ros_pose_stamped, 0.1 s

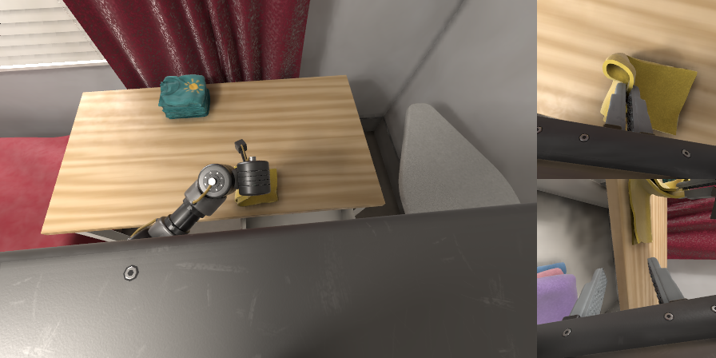R 213 -84 906, 89 22 -41, 38 14 91, 53. L 412 40 954, 42 16 -89, 3 -99 -16, 5. Base. Camera 109 -6 1616, 40 -4 -91, -9 -100 0
right_pose: {position: {x: 0.2133, y: -0.0840, z: 0.9060}, orientation: {x: 0.502, y: 0.671, z: 0.423, w: 0.344}}
right_gripper: {position: 0.0532}
left_pose: {position: {x: 0.4124, y: 0.0399, z: 0.9537}, orientation: {x: -0.973, y: 0.002, z: -0.217, w: 0.083}}
left_gripper: {position: 0.0046}
base: {forward: 0.0000, left: 0.0000, turn_left: 0.000}

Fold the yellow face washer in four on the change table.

right_pose: {position: {x: 0.2134, y: -0.0837, z: 0.9060}, orientation: {x: 0.502, y: 0.671, z: 0.423, w: 0.344}}
left_pose: {position: {x: 0.4129, y: 0.0192, z: 0.9466}, orientation: {x: -0.970, y: 0.000, z: -0.217, w: 0.109}}
left_gripper: {position: 0.0020}
base: {forward: 0.0001, left: 0.0000, turn_left: 0.000}
